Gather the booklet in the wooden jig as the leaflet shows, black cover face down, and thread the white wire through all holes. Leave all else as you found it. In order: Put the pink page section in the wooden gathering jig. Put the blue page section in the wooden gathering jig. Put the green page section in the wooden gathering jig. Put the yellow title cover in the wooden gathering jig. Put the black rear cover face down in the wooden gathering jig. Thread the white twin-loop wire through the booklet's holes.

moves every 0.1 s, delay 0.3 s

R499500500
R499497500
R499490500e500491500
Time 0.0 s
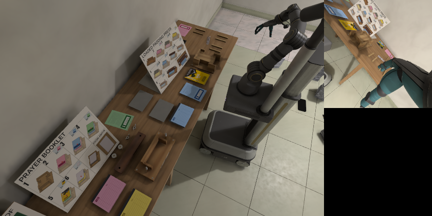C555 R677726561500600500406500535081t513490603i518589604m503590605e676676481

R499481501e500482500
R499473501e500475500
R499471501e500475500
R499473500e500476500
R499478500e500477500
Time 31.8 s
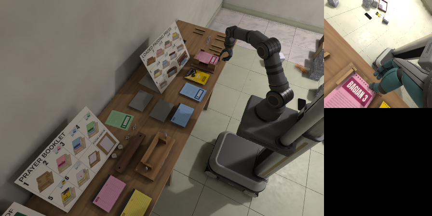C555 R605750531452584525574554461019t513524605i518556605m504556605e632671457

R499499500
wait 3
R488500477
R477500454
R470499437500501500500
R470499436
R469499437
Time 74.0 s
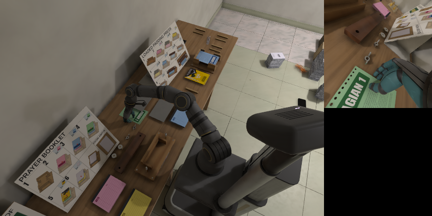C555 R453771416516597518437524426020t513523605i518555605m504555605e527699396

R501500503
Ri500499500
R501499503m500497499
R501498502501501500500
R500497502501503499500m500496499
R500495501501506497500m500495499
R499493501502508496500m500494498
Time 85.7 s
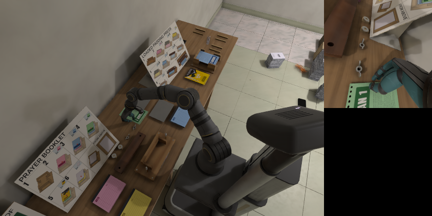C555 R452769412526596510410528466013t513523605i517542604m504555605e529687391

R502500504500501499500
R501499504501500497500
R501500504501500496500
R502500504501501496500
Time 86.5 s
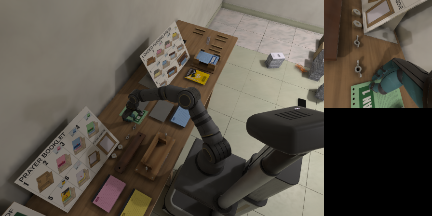C555 R453771413527596507406528480013t513523605i517542604m504557605e530686391

R501500504
R501499504
hold
R502498504
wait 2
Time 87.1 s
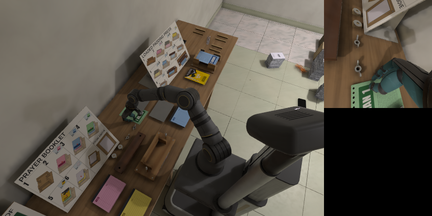C555 R453771413529595508407530479014t513523605i517542604m504558605e529686390

hold
R498499499500503500500
R495499495498505500500
R494498495494509501500
R495498497489513502500
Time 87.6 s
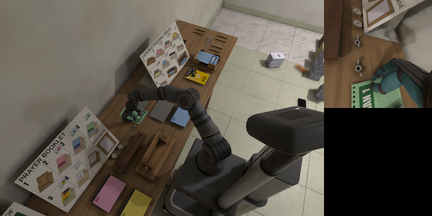C555 R453771414530595508407531479014t513524605i517542604m504559606e529686390

R497498501487516502500
R498499503486516503500
R498499502486516503500
R499499503486516503500
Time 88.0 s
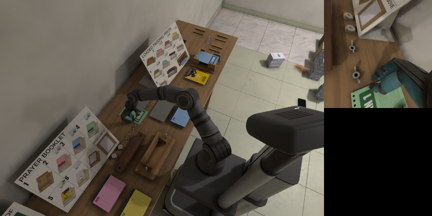C555 R451770412529596495405528489013t513524605i517542604m504555605e528687390

R498499502486516503500
R498499503486516503500
R498499502486516503500
R499500502486516503500
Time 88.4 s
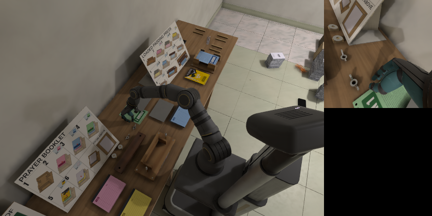C555 R450770412522593472403525504013t513523605i517542604m504555605e530690393

R500502502487513504500
R501504503489509503500
hold
hold
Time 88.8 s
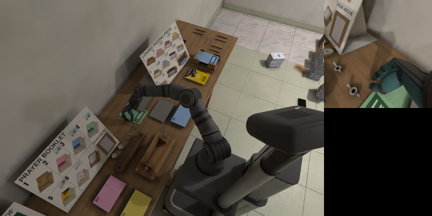C555 R449769412511587453405523520013t513523605i517542604m504555605e532692396

R500500500500500501500
hold
hold
R501500501502500499500
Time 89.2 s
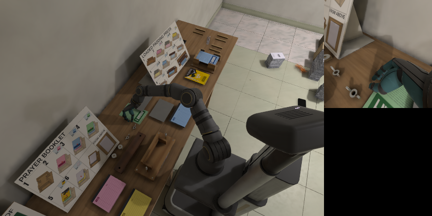C555 R449770412507584446406523524013t513523605i517542604m504555605e534695398

R501499502505500497500
R501500502508500495500
R501500502509500495500
R501499501510500495500
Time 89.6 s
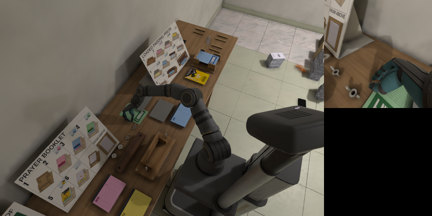C555 R450770413507584447406523524012t513523605i517542604m504555605e534694398

R501499501511500494500
R500500501513500493500
R500501500514500492500
R500501501514500492500
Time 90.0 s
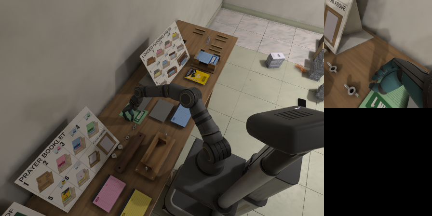C555 R450770413511589456407525526012t513523605i517542604m504555605e532690395

R501501501513500493500
R501500502509501495500
R501500503505501497500
hold
